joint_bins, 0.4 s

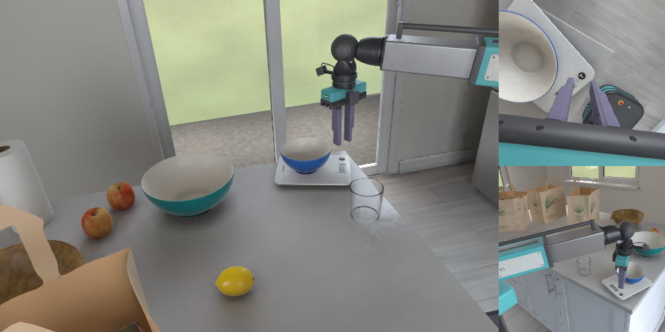R joints -57 95 183 0 -95 37, 437 584 88, 0 0 -100, 34 -94 0, 30. Torso joints 689. Camera -579 998 635, 86 -11 -50, -18 -98 -9

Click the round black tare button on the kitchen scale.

128 115 126 128 141 128 0 128
